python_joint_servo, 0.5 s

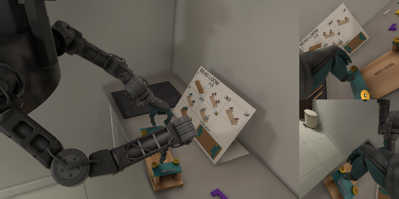R joints 57 23 -55 69 91 -104 -97, 522 -111 141, 0 0 -100, -75 66 0, 38, tips 15 20 125, 24 73 125, 7 73 125, -10 40 66. L joints 41 29 -59 112 14 -99 77, 515 103 133, 0 0 -100, -94 -33 0, 39, tips 15 -20 124, 23 -73 125, 6 -73 125, -10 -40 66. Torso joints 411. Base. Camera 586 -791 866, -11 82 -56, 99 14 0
right.servo_j([0.998, 0.394, -0.957, 1.213, 1.590, -1.812, -1.689])
right.gripper.move(0.038)
right.move_thumb(0.015, 0.020, 0.125)
right.move_index(0.024, 0.073, 0.125)
right.move_middle(0.007, 0.073, 0.125)
right.move_ring(-0.010, 0.040, 0.066)
left.servo_j([0.720, 0.514, -1.032, 1.955, 0.246, -1.734, 1.336])
left.gripper.move(0.039)
left.move_thumb(0.015, -0.020, 0.124)
left.move_index(0.023, -0.073, 0.125)
left.move_middle(0.006, -0.073, 0.125)
left.move_ring(-0.010, -0.040, 0.066)
torso.move(0.411)
base.move(0.000, 0.000, 0.000)

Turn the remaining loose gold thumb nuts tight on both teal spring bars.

right.servo_j([1.076, 0.395, -1.092, 1.179, 1.664, -1.841, -1.842])
right.move_thumb(0.015, 0.020, 0.124)
right.move_index(0.024, 0.073, 0.126)
left.servo_j([0.727, 0.443, -1.023, 1.890, 0.198, -1.847, 1.450])
